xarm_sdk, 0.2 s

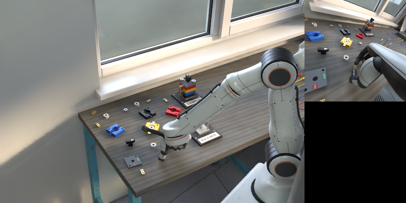R 508 108 5, 22 9 -97, 40 -92 1, 9, tips 24 44 155, 26 86 157, 9 62 92, -14 58 82, -31 58 74. Base. Camera -245 1021 1128, 54 -60 -59, -74 -67 0
arm.set_servo_cartesian([508.3, 107.7, 5.0, 179.4, -13.8, 23.8])
arm.set_gripper_position(54)
arm.move_thumb(24.4, 43.9, 155.2)
arm.move_index(25.5, 86.0, 157.3)
arm.move_middle(9.2, 61.8, 92.1)
arm.move_ring(-14.1, 57.8, 82.0)
arm.move_little(-30.5, 58.3, 74.4)
base.move(0.0, 0.0, 0.0)

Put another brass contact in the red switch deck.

arm.set_servo_cartesian([508.7, 107.0, 7.3, 179.3, -13.8, 24.3])
arm.set_gripper_position(0)
arm.move_thumb(25.4, 54.6, 151.0)
arm.move_index(27.1, 76.0, 152.7)
arm.move_middle(9.2, 62.8, 89.1)
arm.move_ring(-14.1, 59.8, 80.0)
arm.move_little(-30.5, 59.3, 72.4)
